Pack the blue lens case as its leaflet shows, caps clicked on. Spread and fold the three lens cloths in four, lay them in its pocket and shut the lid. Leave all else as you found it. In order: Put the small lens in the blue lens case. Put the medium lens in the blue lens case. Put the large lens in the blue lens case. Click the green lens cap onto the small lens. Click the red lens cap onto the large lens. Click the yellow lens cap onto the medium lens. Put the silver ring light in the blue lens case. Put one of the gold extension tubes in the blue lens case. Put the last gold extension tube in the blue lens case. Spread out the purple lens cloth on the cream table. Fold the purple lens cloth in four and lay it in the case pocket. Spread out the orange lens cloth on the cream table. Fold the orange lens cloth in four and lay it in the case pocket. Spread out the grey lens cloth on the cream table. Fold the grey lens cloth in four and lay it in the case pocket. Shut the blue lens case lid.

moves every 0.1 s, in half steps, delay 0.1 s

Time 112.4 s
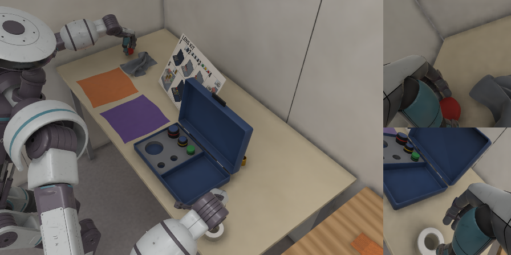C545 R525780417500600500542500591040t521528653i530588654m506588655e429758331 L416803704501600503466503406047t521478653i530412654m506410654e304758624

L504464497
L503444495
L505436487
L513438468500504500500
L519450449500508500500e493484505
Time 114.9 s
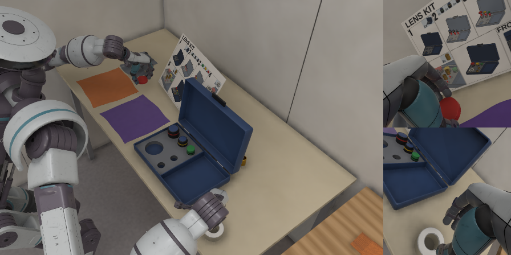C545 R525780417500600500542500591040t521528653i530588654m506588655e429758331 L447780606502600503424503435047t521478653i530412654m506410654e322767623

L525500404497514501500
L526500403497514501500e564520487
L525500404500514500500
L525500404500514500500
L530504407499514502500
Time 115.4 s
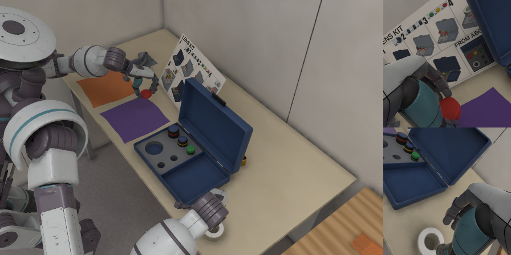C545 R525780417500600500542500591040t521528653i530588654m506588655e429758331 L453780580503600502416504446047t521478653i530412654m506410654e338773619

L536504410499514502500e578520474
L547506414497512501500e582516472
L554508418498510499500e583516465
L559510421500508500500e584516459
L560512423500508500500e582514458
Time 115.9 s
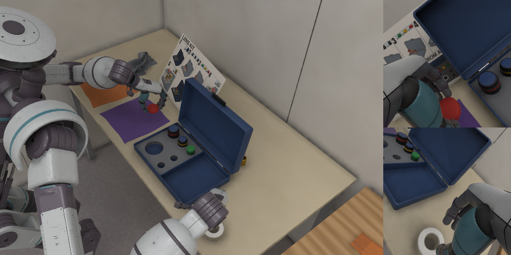C545 R525780417500600500542500591040t521528653i530588654m506588655e429758331 L464781556502600501410503456047t521478653i530412654m506410654e360779611

L563516430500508500500e574510461
L560520440498508499500
L555524462
L547530485499502497500
L534530500
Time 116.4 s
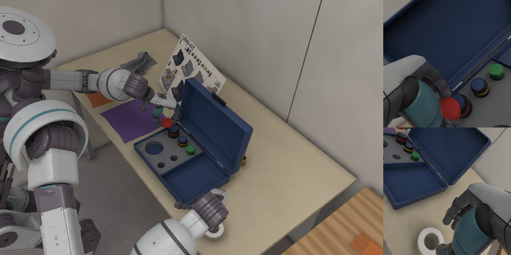C545 R525780417500600500542500591040t521528653i530588654m506588655e429758331 L480786539502600501408502462047t521478653i530412654m506410654e378781600

L523524508
L512514507
hold
hold
hold
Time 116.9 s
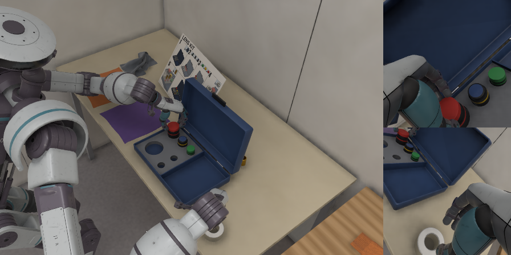C545 R525780417500600500542500591040t521528653i530588654m506588655e429758331 L486791539503600501407503462047t521478653i530412654m506410654e379783599

hold
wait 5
L498502499
L498504499
L500504500
L500504500
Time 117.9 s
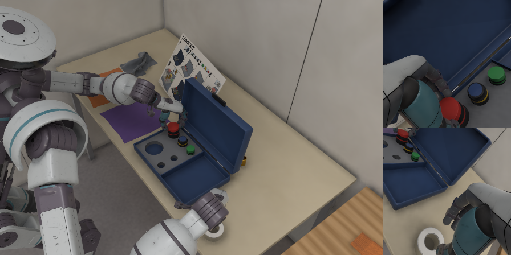C545 R525780417500600500542500591040t521528653i530588654m506588655e429758331 L486791539503600501408503462047t521478653i530412654m506410654e379783599

L500504500
L500504500
L500504500
L500504500
L500504500
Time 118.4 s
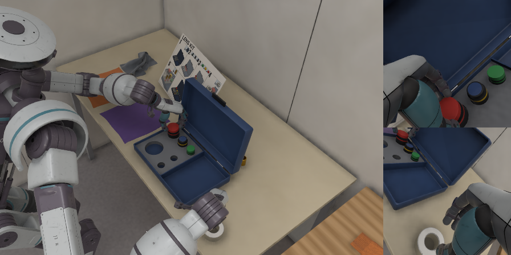C545 R525780417500600500542500591040t521528653i530588654m506588655e429758331 L486792539503600501407503462047t521478653i530412654m506410654e378784598

L500504500
L500506500
hold
L499504502
L499504502
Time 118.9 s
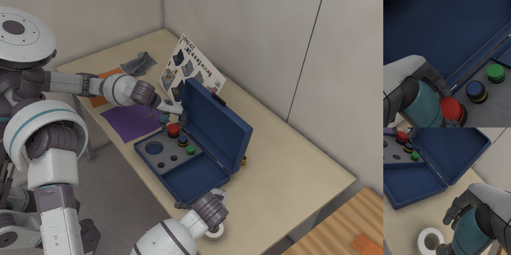C545 R525780417500600500542500591040t521528653i530588654m506588655e429758331 L486793539503600501407503462047t522478653i530412654m506410654e378784598

L500506500
L500508500502500501500
L499498502500500500500
L499498502
hold
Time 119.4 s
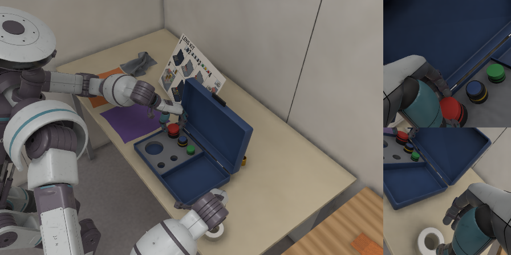C545 R525780417500600500542500591040t521528653i530588654m506588655e429758331 L486793539503600501407503462047t522478653i530412654m506410654e378784598

hold
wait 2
Lt501487498i499508499m501505499
L500502500502500501500t502478496i499514497m501508498
L500504500t502473494i499517496m501509497
L500506500
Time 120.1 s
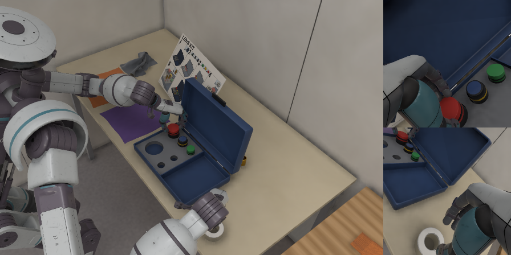C545 R525780417500600500542500591040t521528653i530588654m506588655e429758331 L486794539503600502407503462045t523476653i530412655m506410654e378784598

Li499517496m500509498
L499508502
hold
L499510502
L499512502
hold
L499512502
L499514502
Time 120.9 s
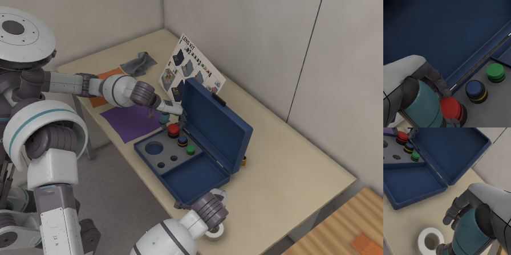C545 R525780417500600500542500591040t521528653i530588654m506588655e429758331 L486794539503600502407504462044t523476653i530412654m506410654e378785598

hold
L501514503t500474495
L501516503
L499516502499500502500
L499518502
hold
L500518504
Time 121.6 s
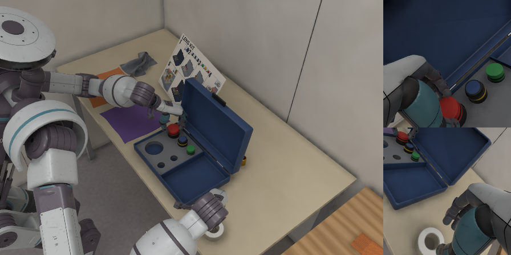C545 R525780417500600500542500591040t521528653i530588654m506588655e429758331 L486795539503600502407504462045t522476653i530412654m506410654e378785598

L500518504
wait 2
Lt500476495i500515497
L498514504t499480496i500513497m501508498
L498510504t499482497i499511498m501507499
L499508502t498484497i499510498
L499504502t498485498i499509499m501506499
L499502502t498486498i499509498
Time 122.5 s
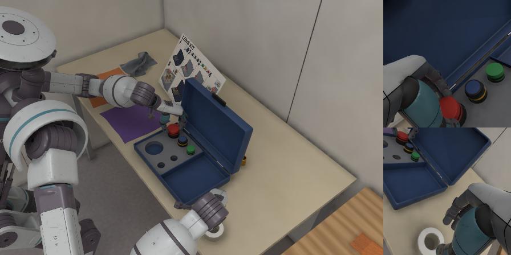C545 R525780417500600500542500591040t521528653i530588654m506588655e429758331 L486795539503600502407503462045t522476653i530412655m506410655e378785598

L501498503t498487498i499508498
L499496502m500506498
L499494502t499488498
L500494500
L500494500i500507499
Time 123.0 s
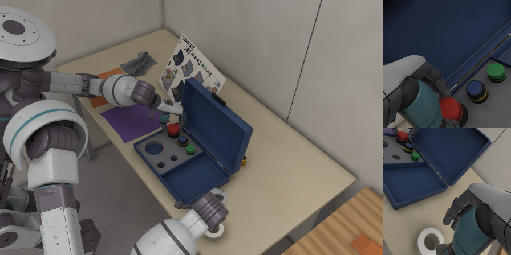C545 R525780417500600500542500591040t521528653i530588654m506588655e429758331 L486794539503600502407503462046t521477653i529412654m506410655e378785598

hold
L500496500m501505499
hold
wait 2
L500502500
L500506500
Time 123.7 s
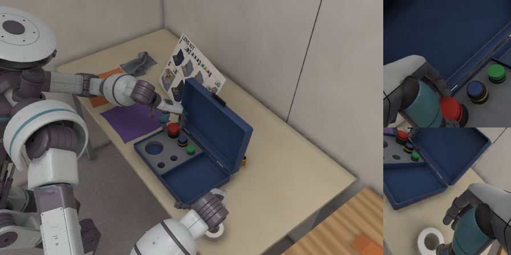C545 R525780417500600500542500591040t521528653i530588654m506588655e429758331 L486793539503600502407503462046t521477653i530412655m507409655e378784598

L498506499
L498506499
hold
hold
Lt501488499
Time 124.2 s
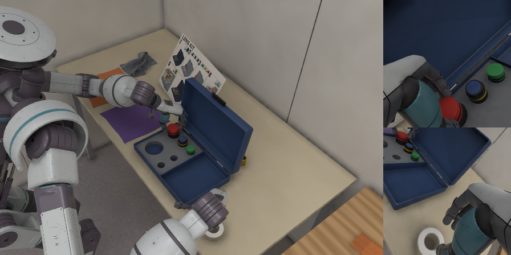C545 R525780417500600500542500591040t521528653i530588654m506588655e429758331 L486794539503600502407503462046t521477653i530412655m507409655e378785598

hold
Lt501491499i499505499m500504499
Lt500497500i500502500m500501500
Lt499500500i500499500m500499500
Lt499501500
Li500499500m500499500
Lt500501500i500499500m500499500
Lt500503500i500497500m500497500
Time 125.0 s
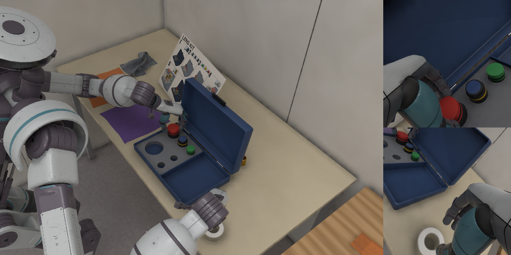C545 R525780417500600500542500591040t521528653i530588654m506588655e429758331 L486794539503600502407503462050t521479654i530410655m507408655e378785598

Lt500507500i500491500m500493500
Lt500505499i500490499m500495499
Lt500501500i500494500
Li500499500m499500500
Li500502500
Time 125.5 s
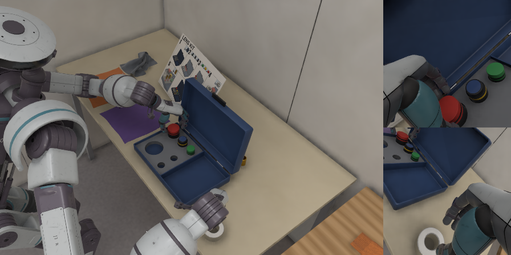C545 R525780417500600500542500591040t521528653i530588654m506588655e429758331 L486794539503600502407503462063t521484653i530400654m507402654e378785598

hold
hold
L500484500
L500468500e514484508
L497452501e518476510
L486444504e514478512
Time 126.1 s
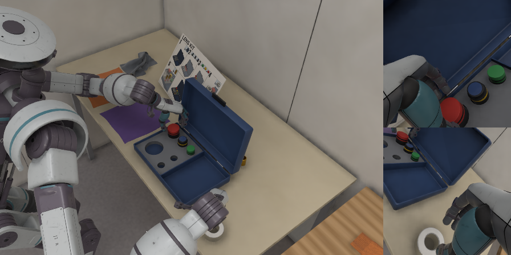C545 R525780417500600500542500591040t521528653i530588654m506588655e429758331 L486791539503600501407503462061t521483654i530402654m506402655e379783598

L462450511e491484520
L437466523
L428476536
L432482549
L444490565499502502500
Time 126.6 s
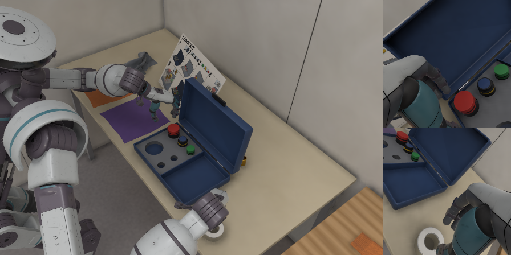C545 R525780417500600500542500591040t521528653i530588654m506588655e429758331 L474780544503600502407504462061t521483654i530402654m506402655e374780604

L453494577498504504500e418480546
L458494582e418474546
L457492583501502503500
L458494582501504503500
L458496582
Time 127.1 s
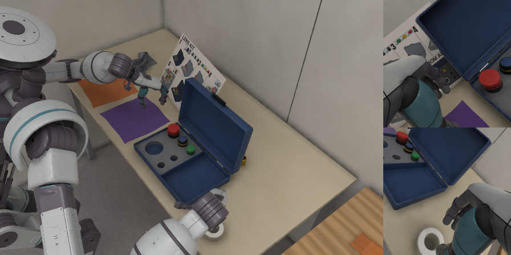C545 R525780417500600500542500591040t521528653i530588654m506588655e429758331 L461778564502600501406502465061t521483654i530402654m506402655e352775616

L458496582499502502500
L458494582499502502500
L458494582499502502500
L459494580499502502500e416462520
L463494571500502500500
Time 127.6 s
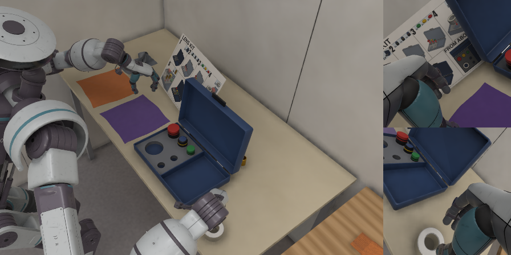C545 R525780417500600501542500591040t521528653i530588654m506588655e429758331 L451776584500600501406501467061t521483654i530402654m506402655e329768622

L470496559500502500500
L479498543499502502500
L485498531
L494498515
L497500505
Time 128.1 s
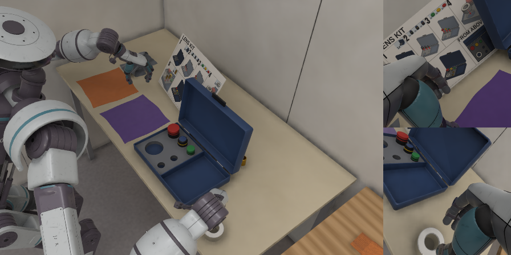C545 R525780417500600500542500591040t521528653i530588654m506588655e429758331 L442775600499600500405499469061t521483654i530402654m506402655e314761625

hold
L500500500
B501500500
B510500500
B525500500
B537500499
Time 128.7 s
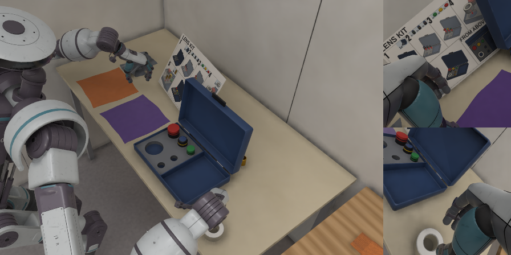C545 R526779418500600501542499591040t521528653i530588654m506588655e430758332 L443774602500600501405500469061t521483654i530402654m506402655e315761626

B541500499
B534500500
B518500500
hold
hold
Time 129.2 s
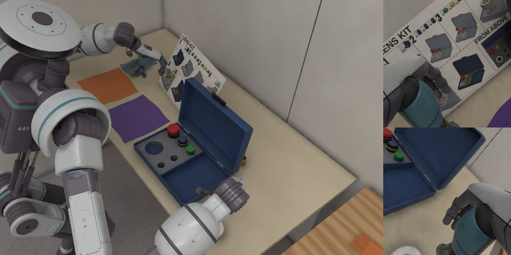C545 R541780430499600500542501591040t521528653i530588654m506588655e443758343 L458776614499600500405499469061t521483654i530402654m506402655e328761637

hold
hold
hold
hold
hold
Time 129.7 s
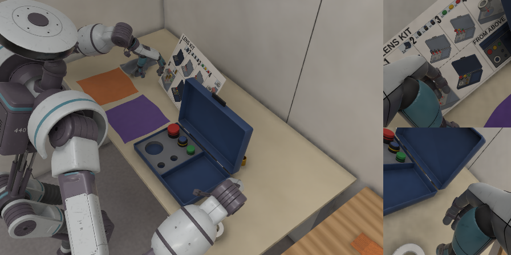C545 R539780428500600500542500591040t521528653i530588654m506588655e442758343 L456775612499600500405499469061t521483654i530402654m506402655e328761636

hold
hold
L501502519
L500500537
L496498557500502500500
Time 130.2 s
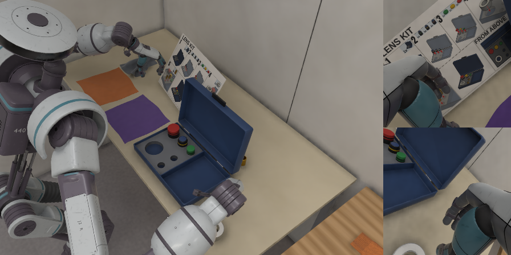C545 R539780428500600500542500591040t521528653i530588654m506588655e442758343 L456775615499600500405499469061t521483654i530402654m506402655e327761637

L497498572
L496500587500502500500
L496500596500502500500
L496498598499502497500
L496498598499502497500
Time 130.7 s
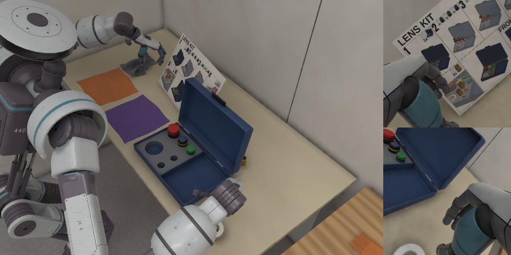C545 R539780428500600500542500591040t521528653i530588654m506588655e442758343 L455775634499600500404499471061t521483654i530402654m506402655e322756638

L495500600501502498500
L498498599501504498500
L502500597500504500500
L510502594502506501500
L528508586503510499500
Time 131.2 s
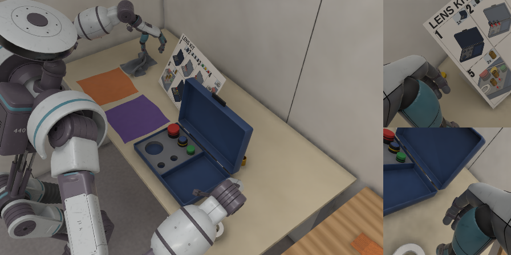C545 R539780428500600500542500591040t521528653i530588654m506588655e443758343 L455775663500600499403499475061t521483654i530402654m506402655e322753639

L546510578501516498500
L561514572502520501500
L566514570502522501500e594494508
L568514567503524499500
L568514562503522499500
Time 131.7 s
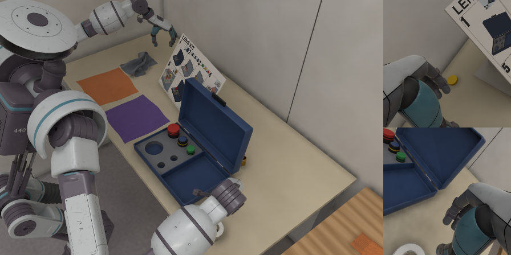C545 R539780428500600500542500591040t521528653i530588654m506588655e443758343 L469778684499600499400499492061t521483654i530402654m506402655e341754641

L573520542503520499500
L581524519501518498500
L585528494502516496500
L587528479504514497500
L578526474504512497500
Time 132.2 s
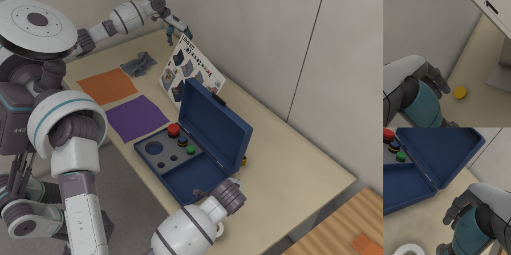C545 R539780428500600500542500591040t521528653i530588654m506588655e443757343 L488783691501600498400501509061t521483654i530402654m506402655e369751639

L564520478502508496500
L547518485501506498500
L534512489501506498500
L517504493
hold
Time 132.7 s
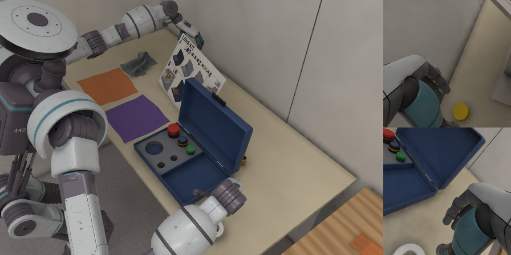C545 R539780428500600500542500591040t521528653i530588654m506588655e443758343 L504788685503600499402503518061t521483654i530402654m506402655e384751635

hold
hold
L503508499
L505516498
L509524496
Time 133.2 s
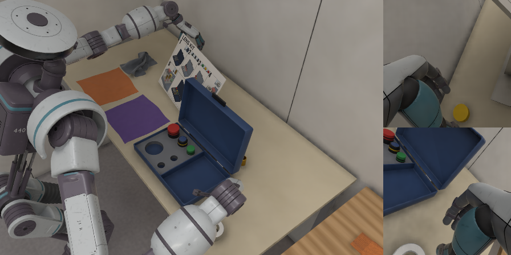C545 R539780428500600500542500591040t521528653i530588654m506588655e442758343 L505789685503600499402503518061t521483654i530402654m506402655e384751634

L514530496
L515536494
L515538494
L514540496
L511540497e508506493
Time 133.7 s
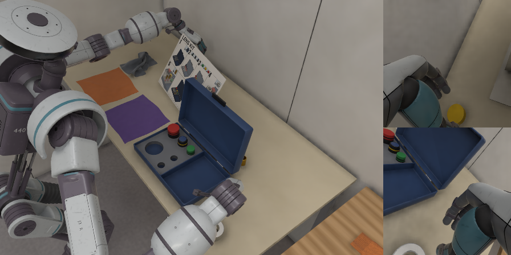C545 R539780428500600500542500591040t521528653i530588654m506588655e443758343 L508798684503600499402503518061t521483654i530402654m506402655e388754632

L506536497
L503528499
L500524500
L500518500
hold
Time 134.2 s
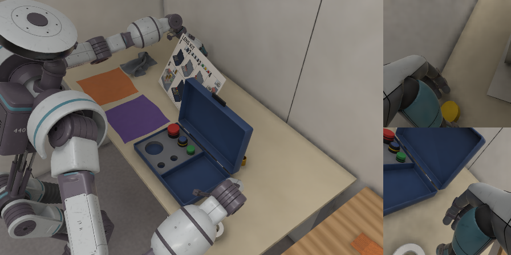C545 R539780428500600500542500591040t521528653i530588654m506588655e442758343 L509806683503600499402503518061t521483654i530402654m506402655e390756630

hold
hold
L500502500
L500504500
L500506500
L499506502
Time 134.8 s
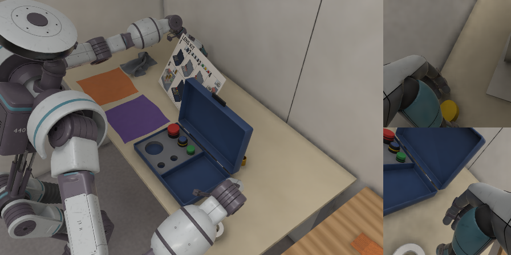C545 R539780428500600500542500591040t521528653i530588654m506588655e442758343 L509808683503600499402503518061t521483654i530402654m506402655e390756630

L500508500
L500500500
hold
hold
hold
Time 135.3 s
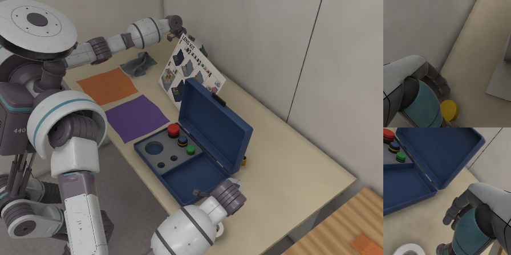C545 R539780428500600500542500591040t521528653i530588654m506588655e442758343 L509808683503600499402503518061t521483654i530402654m506402655e390756630

Lt501499500
hold
Lt501498500i500503500m500503500
Lt500495500i500505500m500505500
Lm500505500
Lt500495500i500505500m500505500
Lt500496500i500505500m500505500
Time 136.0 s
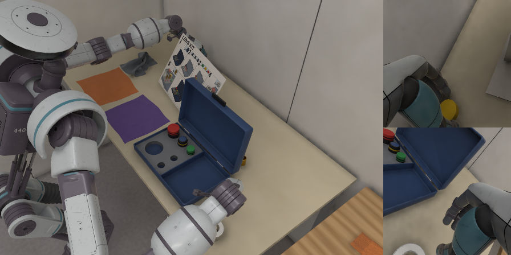C545 R539780428500600500542500591040t521528653i530588654m506588655e442758343 L509808683503600499402503518051t521478654i530406654m506407655e390756630

Lt500496500i500505500m500505500
Lt500495500i500505500m500506500
Lt500495500i500505500m500505500
Lt500495500i500505500m500506500
Lt500500499i500505500m500500499
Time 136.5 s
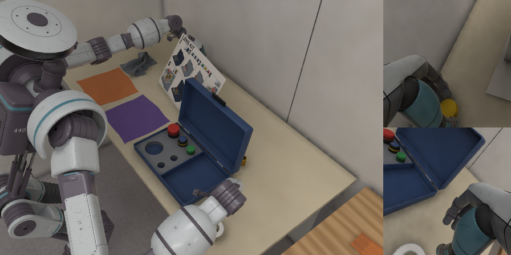C545 R539780428500600500542500591040t521528653i530588654m506588655e442758343 L509808683503600499402503518039t522473654i530415654m506414655e390756630

L500504500i500505500m500500499
L500506500t500495499i500501500m500503499
L500508500t500490499i500501499m500504500
Lt501489499i500502499
L500508500
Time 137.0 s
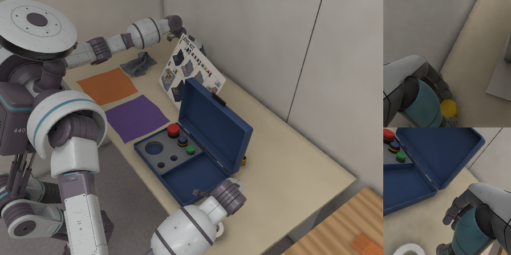C545 R539780428500600500542500591040t521528653i530588654m506588655e443758343 L509808683503600499402503518037t522473653i530417655m505415655e390756630

Lm501504499
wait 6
L500502500
hold
L500500500
L500494500t500492499m500505498
L500490500t500493499
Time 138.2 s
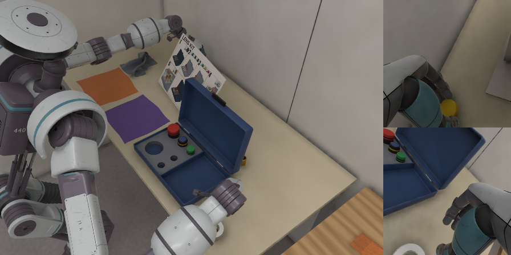C545 R539780428500600500542500591040t521528653i530588654m506588655e442758343 L509808683503600499402503518036t522472653i530417654m506415655e390757630

L502486501t500494499i499502499m500504498
L500484500m500504499
L501484498
L500488500i500502500
L500490500
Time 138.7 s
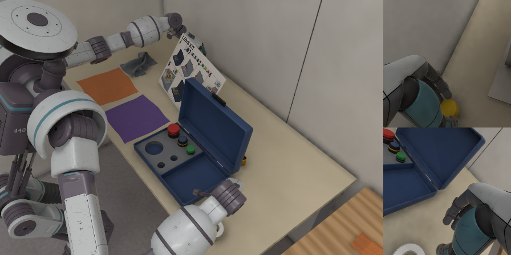C545 R539780428500600500542500591040t521528653i530588654m506588655e443758343 L509804683503600499402503518036t522472653i530416654m506415655e389756630

L500494500
L500496500
L500498500
hold
hold
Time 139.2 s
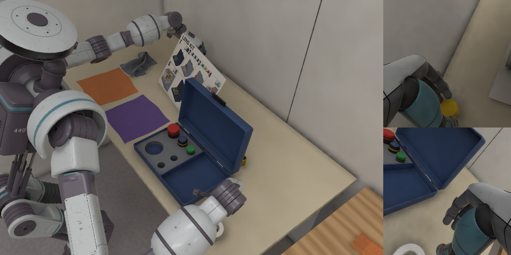C545 R539780428500600500542500591040t521528653i530588654m506588655e442758343 L509803683503600499402503518036t522472653i530416654m506415655e389755631

L497484501
L494466503
L489448508
L479440509500498500500
L457440515500494500500
